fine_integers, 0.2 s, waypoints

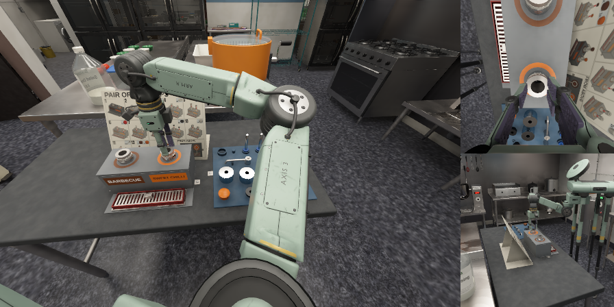R 565 361 971, 0 0 -100, 92 39 0, 36. Base. Camera 235 25 1335, 69 22 -69, 30 -95 0
56487,36144,97088,17337,26184,10,3646,0,0,0

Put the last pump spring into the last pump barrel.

57726,34988,99076,17358,26155,21,2640,-2,2,0
